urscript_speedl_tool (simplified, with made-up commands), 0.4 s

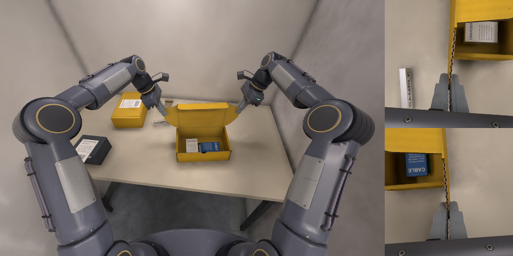R 207 453 546, -37 93 -2, -5 0 100, 2. L -125 456 532, 38 93 0, 1 0 -100, 2. Base. Head 0 46. Camera 629, 0 72 69, 100 0 0

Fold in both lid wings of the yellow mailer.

right: speedl(in_tool([0.002, -0.019, 0.002, -0.13, 0.00, 0.33]), a=5)
right: rq_move(255)
left: speedl(in_tool([0.004, 0.021, 0.003, 0.13, 0.00, -0.32]), a=5)
left: rq_move(255)
set_base([0.000, 0.000, 0.000])
set_head([0.00, 0.00])
